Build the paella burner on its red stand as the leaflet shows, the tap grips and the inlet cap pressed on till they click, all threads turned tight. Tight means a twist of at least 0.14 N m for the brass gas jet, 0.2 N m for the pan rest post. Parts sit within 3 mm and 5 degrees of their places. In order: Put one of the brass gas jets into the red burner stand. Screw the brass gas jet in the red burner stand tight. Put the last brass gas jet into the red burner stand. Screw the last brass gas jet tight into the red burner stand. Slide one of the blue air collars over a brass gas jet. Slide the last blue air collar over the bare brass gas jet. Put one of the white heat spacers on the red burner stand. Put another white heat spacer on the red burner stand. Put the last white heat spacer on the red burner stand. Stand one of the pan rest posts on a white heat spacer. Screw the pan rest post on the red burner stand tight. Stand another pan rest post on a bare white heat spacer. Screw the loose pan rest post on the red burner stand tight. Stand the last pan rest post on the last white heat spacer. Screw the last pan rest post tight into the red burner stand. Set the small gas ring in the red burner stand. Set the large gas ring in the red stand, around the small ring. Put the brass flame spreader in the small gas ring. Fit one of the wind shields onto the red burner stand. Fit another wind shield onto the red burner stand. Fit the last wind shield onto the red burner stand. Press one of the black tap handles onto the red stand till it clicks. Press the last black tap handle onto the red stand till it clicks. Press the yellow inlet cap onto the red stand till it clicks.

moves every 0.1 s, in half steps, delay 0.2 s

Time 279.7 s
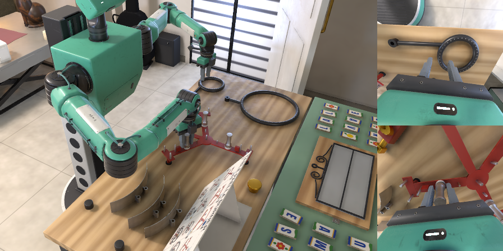C539 R506739518500600500570500572032e454685441 L530736647500600500559500581040e476677724

R497500499499394503500
R499498498499396503500
R497498499500418500500
R497498499500444500500
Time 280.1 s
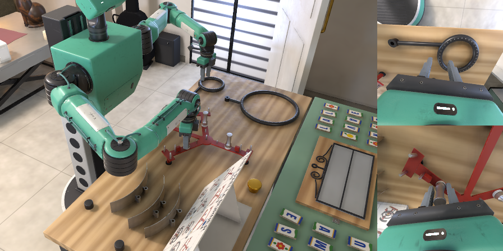C539 R506739518500600499495501600032e455683442 L530736647500600500559500581040e476677724

R497498499500470500500
hold
hold
R497498499500502500485
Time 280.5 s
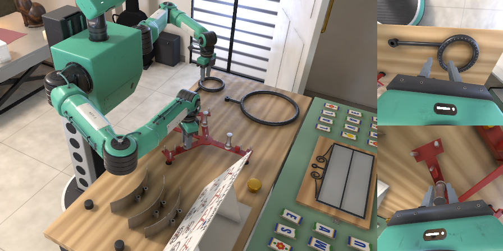C539 R506739518500600499459501591032e454683441 L530736647500600500559500581040e476677724

hold
hold
hold
R499500498499504498500
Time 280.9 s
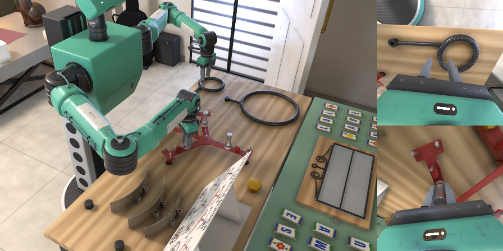C539 R506739518500600500460500592024e454683441 L530736647500600500559500581040e476677724

R499500498499540498500e504494503
R497500499499582498490
R497500499498600496500
R499500498498602496500
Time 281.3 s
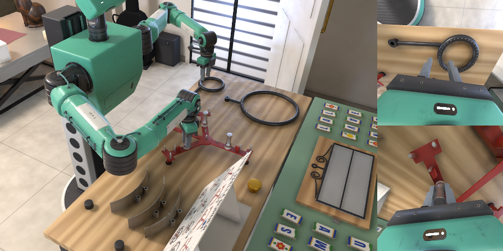C539 R506739518500600500472500596024e454683441 L530736647500600500559500581040e476678724

R499500498498604496500
R499500498498606496500
R499500498498604496500e502504504
R499500498499604498500
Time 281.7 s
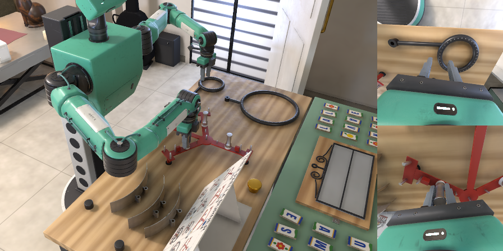C539 R506739518500600501557500582024e454686441 L530735647500600500559500581040e476678724

R497500499499604498500
R497500499499604498500
R497498499499604498500e501508502
R497498499501604497500
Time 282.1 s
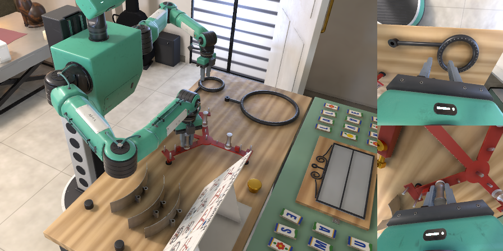C539 R506739518500600500599500517024e454688442 L530736647500600500559500581040e476677724

R497498499500606496500
R497498499498604496500
R497498499499604498500e501508502
R497498499499604498500
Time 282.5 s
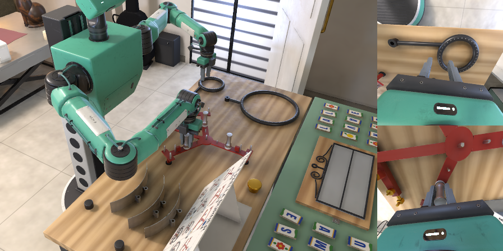C539 R506739518500600500586500449024e454689442 L530736647500600500559500581040e476677724

R497498499498602496500
R497498499498604496500
R497498499498606496500e502508504
R497498499498604496500
